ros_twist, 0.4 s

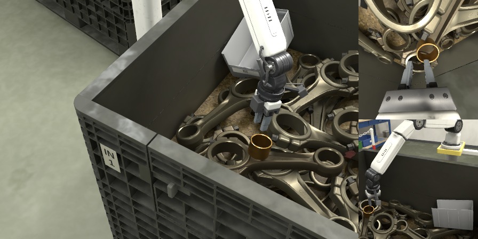R 605 -317 266, -5 -21 -98, 85 -53 7, 24. Camera 954 -1147 1273, -40 53 -74, 83 56 -4

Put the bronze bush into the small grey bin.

twist: {linear: {x: -0.008, y: -0.006, z: -0.036}, angular: {x: 0.00, y: 0.00, z: 0.00}}
gripper: {position: 0.024}
